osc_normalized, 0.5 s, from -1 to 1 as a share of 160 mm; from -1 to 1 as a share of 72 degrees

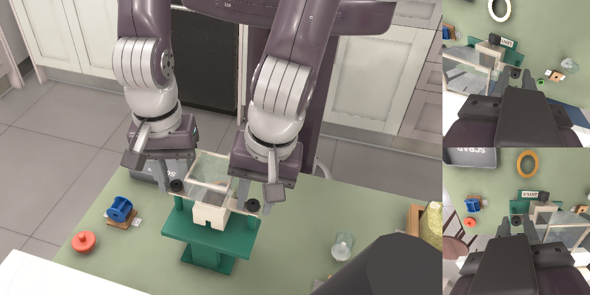R 498 -73 142, -1 11 -99, -23 97 10, 30. L 498 60 142, 0 -11 -99, -12 99 -11, 30. Base. Camera 902 146 647, -69 -24 -69, -32 95 -1

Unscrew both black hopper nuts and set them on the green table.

[0.000, 0.000, 0.000, 0.000, 0.000, 0.000, 1.00, 0.000, -0.003, 0.000, 0.000, 0.000, 0.000, 1.00, 0.000, 0.000, 0.000]
